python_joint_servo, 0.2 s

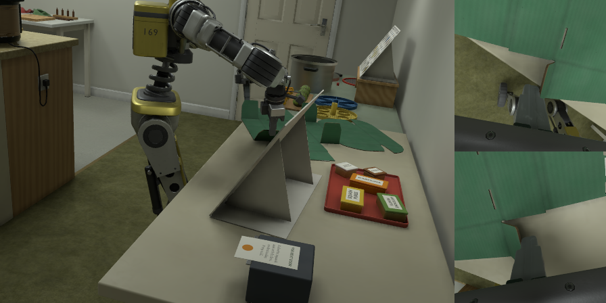R joints 66 57 -94 123 64 -62 71, 356 -161 60, 12 23 -97, -2 -97 -23, 0. L joints 23 63 -44 124 63 -75 49, 347 222 62, 12 -24 -96, -1 -97 24, 0. Torso joints 453. Base. Camera -93 -1608 542, 19 92 -36, 98 -16 10
right.servo_j([1.153, 1.000, -1.637, 2.140, 1.117, -1.089, 1.236])
right.gripper.move(0.000)
left.servo_j([0.408, 1.093, -0.776, 2.159, 1.104, -1.301, 0.861])
left.gripper.move(0.000)
torso.move(0.453)
base.move(0.000, 0.000, 0.000)

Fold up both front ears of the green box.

right.servo_j([1.181, 0.895, -1.593, 2.066, 1.298, -1.128, 1.190])
left.servo_j([0.504, 0.966, -0.793, 2.112, 1.204, -1.443, 0.876])
